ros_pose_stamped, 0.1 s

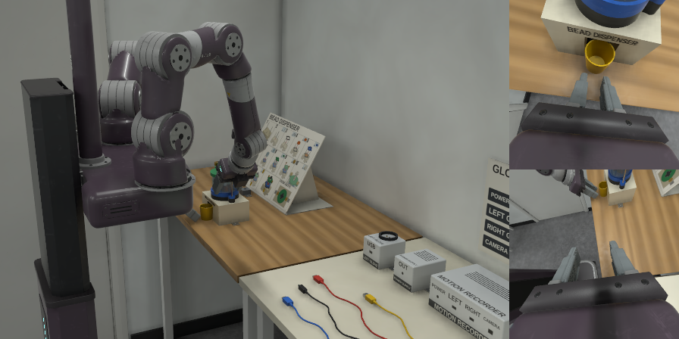R 315 85 237, 0 69 -72, 100 0 0, 56. L 336 442 20, 69 0 -72, 0 -100 0, 26. Base. Camera -301 -1433 803, 40 87 -30, 91 -42 0
right_pose: {position: {x: 0.3151, y: 0.0847, z: 0.2372}, orientation: {x: -0.656, y: -0.656, z: -0.263, w: 0.264}}
right_gripper: {position: 0.0558}
left_pose: {position: {x: 0.3360, y: 0.4423, z: 0.0204}, orientation: {x: 0.928, y: -0.002, z: 0.373, w: 0.000}}
left_gripper: {position: 0.0262}
base: {forward: 0.0000, left: 0.0000, turn_left: 0.000}

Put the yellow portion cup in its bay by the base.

right_pose: {position: {x: 0.3151, y: 0.0847, z: 0.2372}, orientation: {x: -0.656, y: -0.656, z: -0.263, w: 0.265}}
left_gripper: {position: 0.0220}
